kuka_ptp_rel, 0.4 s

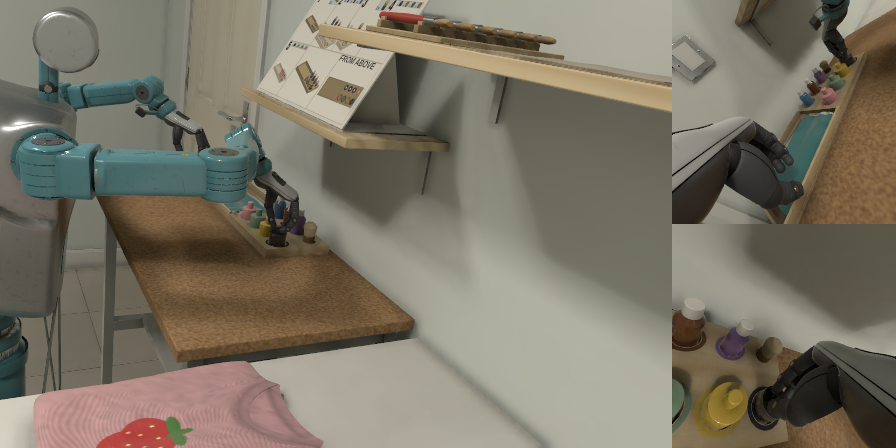R joints 109 22 -90 90 57 -99 99, 627 -130 67, 0 0 -100, 82 -57 0, 7, tips 15 36 124, 22 56 125, 3 58 125. L joints 87 78 -57 122 84 -59 14, 526 288 122, 15 -9 -98, -85 49 -18, 23, tips 15 -28 124, 21 -65 125, 4 -66 125. Torso joints 169. Base. Camera 13 -1403 563, 49 81 -32, 87 -47 15

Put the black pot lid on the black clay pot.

R: GRIP(7.0)
R: SET_thumb({thumb_x -0.3, thumb_y -12.4, thumb_z 3.4})
R: SET_index({index_x 0.6, index_y 7.3, index_z 2.2})
R: SET_middle({middle_x -0.5, middle_y 6.3, middle_z 2.3})
L: GRIP(50.1)
L: SET_thumb({thumb_x 0.0, thumb_y 15.4, thumb_z -0.2})
L: SET_index({index_x 0.0, index_y -15.4, index_z 0.1})
L: SET_middle({middle_x -0.4, middle_y -15.4, middle_z 0.0})
